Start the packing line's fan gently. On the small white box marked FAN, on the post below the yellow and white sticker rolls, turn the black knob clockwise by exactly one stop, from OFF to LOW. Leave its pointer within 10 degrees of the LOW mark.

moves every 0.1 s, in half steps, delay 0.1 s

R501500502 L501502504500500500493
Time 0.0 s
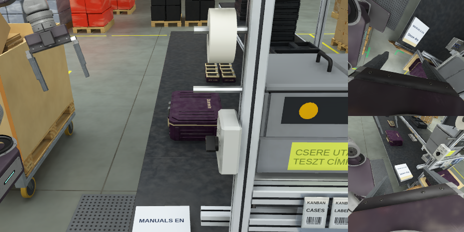C526 R403571374549557566587459472110e344538388 L422582469528594480593478530110e344537467

L519506498501504494500
L545514492503508486487
L569522486508512477500
L585526482509516471493
L590528477510518467500
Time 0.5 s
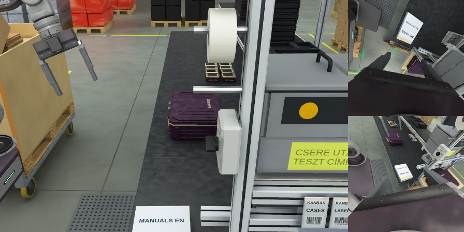C526 R403571374549557566587459472110e344538388 L432586467538591482591467523090e345537468

L591528475510518467493
L587524472510516465500
L583524471510516465494
L582522468510516465500
L580522468510514465493
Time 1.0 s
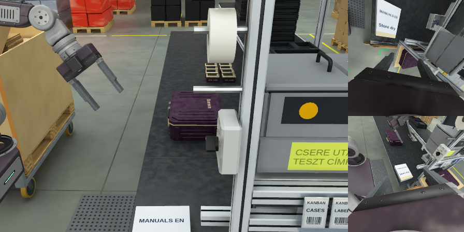C526 R403571374549557566587459472110e344538388 L455592459559578482580440504077e350537469

L578522466513514464500
L577520463513514464493
L573520460515512464500
L570518459514510466494
L568518457516508467500
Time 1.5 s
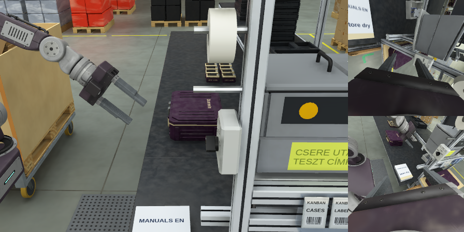C526 R403571374549557566587459472110e344538388 L475598448579560483558420487057e361537469

L566516456519506465493
L561516453521506466500
L556516454520504468500
L553514451520502468500
L550512448523500466500
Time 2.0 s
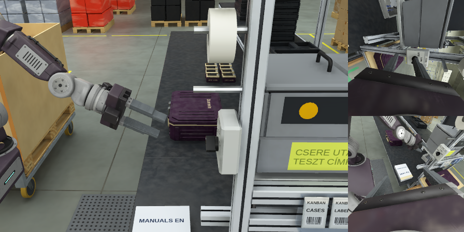C526 R404571374549557566587459472110e344538388 L491602435592538487533410470050e377541463

L546512447523500466500
L542510446522500468500
L534510453519498472500
L524508463516498477500
R499500506 L514506477510500484500
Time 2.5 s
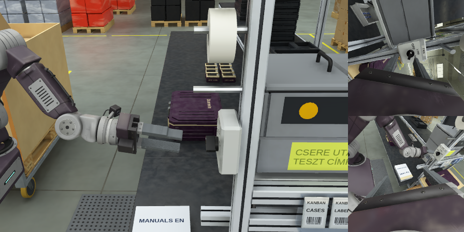C526 R404572374549557566587459471110e344538388 L503605421599514494509413452050e393551450

hold
hold
hold
hold
hold
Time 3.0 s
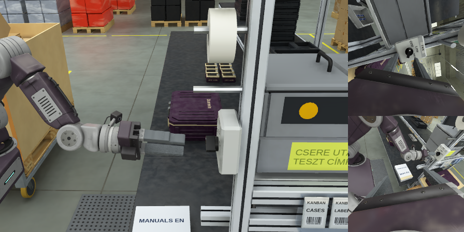C526 R404571375549557566587459472110e344538388 L504605419599509494505414450050e396555446

hold
L499500504
hold
hold
L503500505500500498490
L524496502499498494500
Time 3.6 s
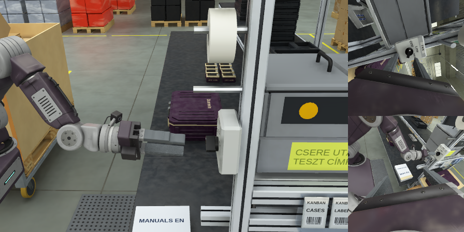C526 R404572375549557566587459472110e344538388 L504605419599509494505414450050e396555447

L548492499498498489480
L560492500499498487500
L560492500501498488500
L545496501500498492500
L531498501
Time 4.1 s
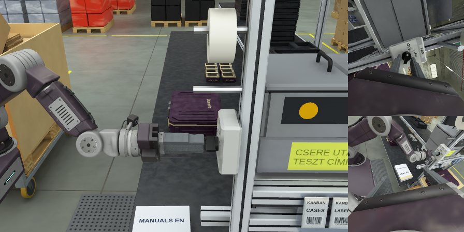C526 R404572374549557566587459471110e344538388 L517603418600500496498414450030e403563445

L516498502
L508498502
L503498503
hold
hold
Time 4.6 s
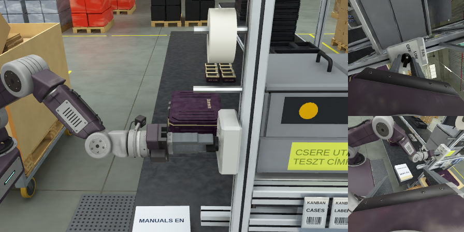C526 R404572374549557566587459472110e344538388 L521603418600499496497413450030e406566444

L497500503500500500470
hold
hold
hold
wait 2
L497502503518500500500
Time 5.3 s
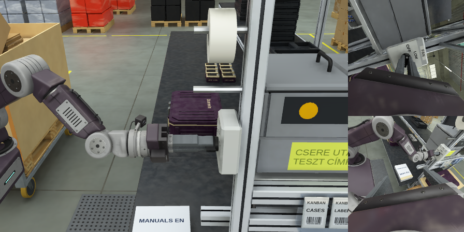C526 R404572374549557567587459472110e344538388 L521603418600499496497414450011e406566444

L497502503539500499500
L497502503554500499500
L497502503562500499500
L497502503566500498500
L497502505566500498500
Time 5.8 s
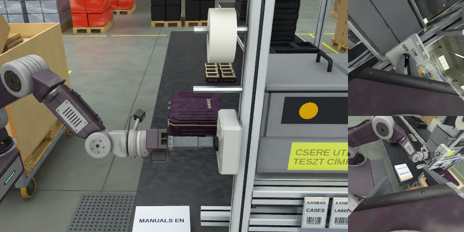C526 R404572374549557566587459472110e344538388 L521603418600499496496437423011e406566444

L497502505566500498500
L497502505564498499500
L497502505556498499500
L497502505543498500500
L497502505525498500500
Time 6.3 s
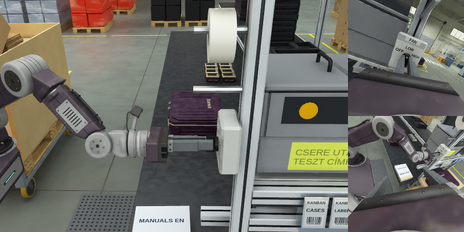C526 R404572374549557567587459472110e344538388 L521603417600499495495489401011e406566444

hold
hold
hold
hold
hold
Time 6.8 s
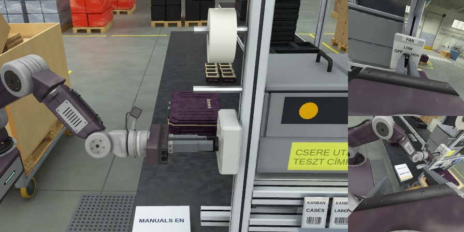C526 R404572374549557567587459472110e344538388 L521603417600499495495500400011e406566444

L497500503500500500500
hold
hold
hold
hold
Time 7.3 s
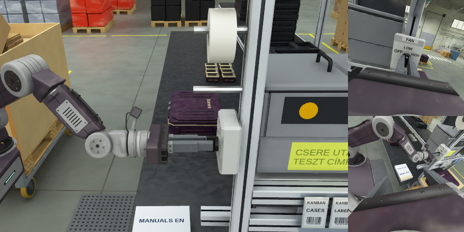C526 R404572375549557566587459472110e344538388 L521603417600499495495500400011e406566444

hold
hold
hold
hold
L497500503500500500524
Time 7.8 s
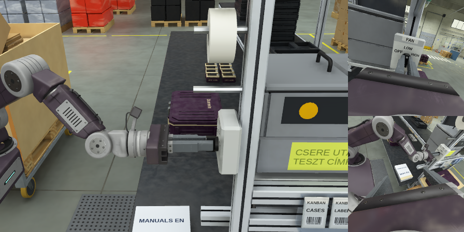C526 R404572374549557566587459472110e344538388 L521603417600499495495500400011e406566444

hold
hold
hold
L488498505500500500510
L469500507500498502500
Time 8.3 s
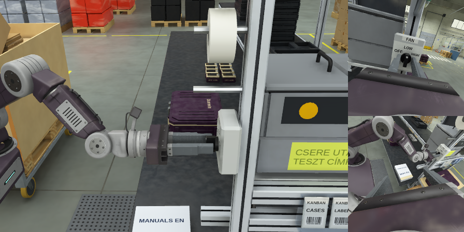C526 R404572374549557566587459472110e344538388 L521603417600499495495501400035e406566444

L443500507499500504530
L418498507500502508500
L405496508501502513526
L405494510501502515500
L418494509499502514510
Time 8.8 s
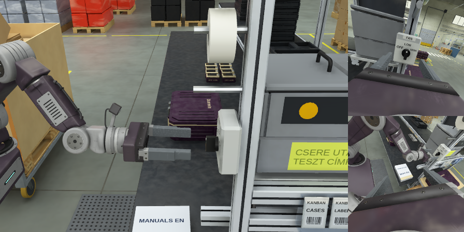C526 R404572374548557567587459472110e344538388 L505603418600505494494501400100e397556446

L438498508500502510500
L462500505501500506500
L483500504
hold
L501502504
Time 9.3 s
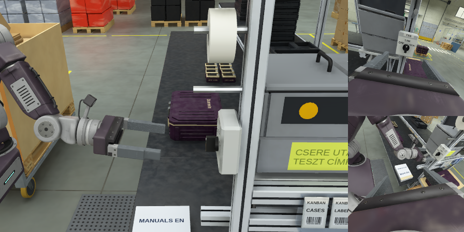C526 R403571375548557567587459472110e344538388 L491602419599513493493500400110e386548449

hold
hold
hold
hold
hold
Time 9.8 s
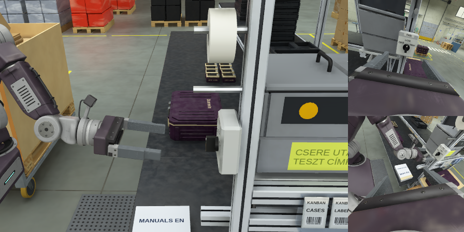C526 R404572375549557566587459472110e344538388 L491602419599513493493500400110e386548449

hold
hold
hold
hold
hold
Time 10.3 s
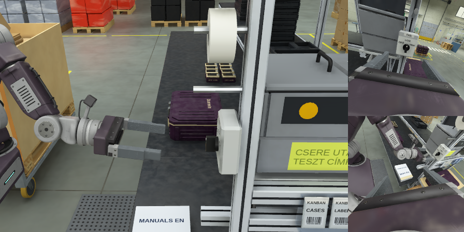C526 R404572374549557566587459472110e344538388 L491602419599513493493500400110e386548449

hold
hold
hold
hold
hold
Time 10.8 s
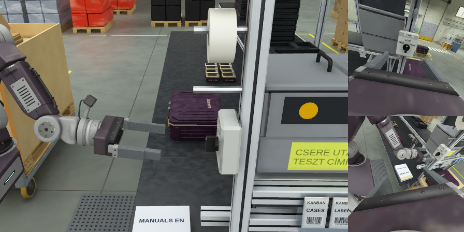C526 R404572374549557566587459472110e344538388 L491602419599513493493500400110e386548449

hold
hold
hold
hold
hold
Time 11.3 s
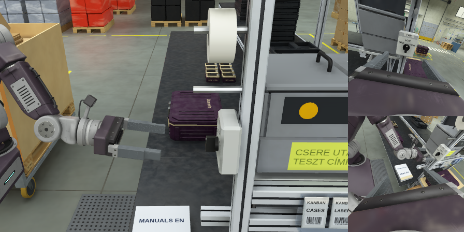C526 R404572375549557566587459472110e344538388 L491602419599513493493500400110e386548449

hold
hold
hold
hold
hold
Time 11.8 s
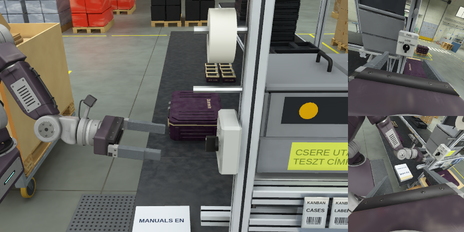C526 R404572375549557566587459472110e344538388 L491602419599513493493500400110e386548449

hold
hold
hold
hold
hold
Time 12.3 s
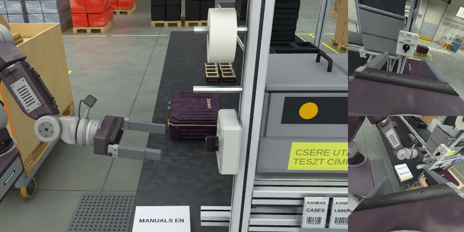C526 R404572375549557566587459472110e344538388 L491602419599513493493500400110e386548449

hold
hold
hold
hold
hold
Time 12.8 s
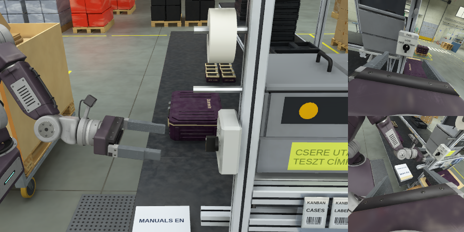C526 R404572374549557566587459472110e344538388 L491602419599513493493500400110e386548449

hold
hold
hold
hold
hold
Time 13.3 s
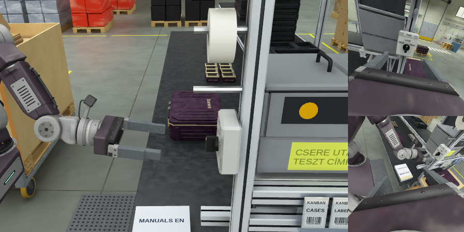C526 R404572375549557566587459472110e344538388 L491602419599513493493500400110e386548449

hold
hold
hold
hold
hold
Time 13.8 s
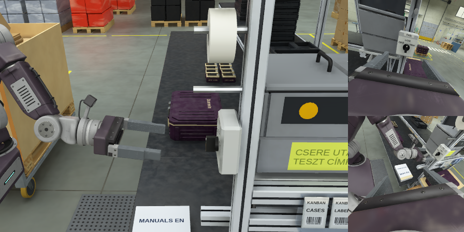C526 R404572375549557566587459472110e344538388 L491602419599513493493500400110e386548449

hold
hold
hold
hold
hold
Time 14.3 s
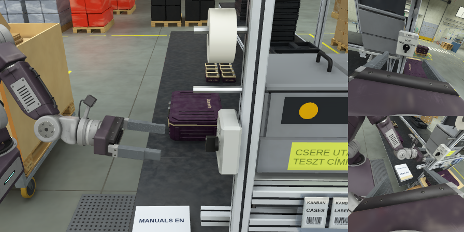C526 R404572375549557566587459472110e344538388 L491602419599513493493500400110e386548449

hold
hold
hold
hold
hold
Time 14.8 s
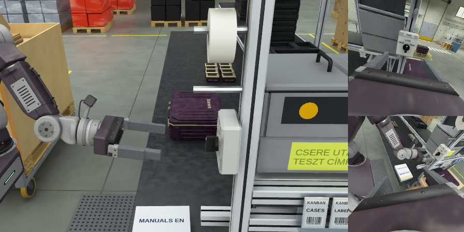C526 R404572374549557566587459472110e344538388 L491602419599513493493500400110e386548449

done
